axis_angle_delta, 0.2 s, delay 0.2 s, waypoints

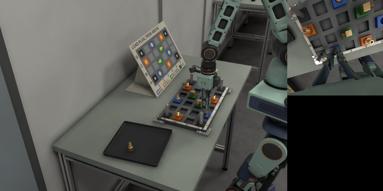R 272 193 66, -1 0 -100, 20 -98 0, 10. Base. Camera -336 1234 871, 59 -62 -53, -74 -67 -4

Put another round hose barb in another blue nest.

position: 0.0 0.0 -0.5; rotation: -0.44 -0.31 0.84 1.0; gripper: 0.0
base: 0.0 0.0 0.0
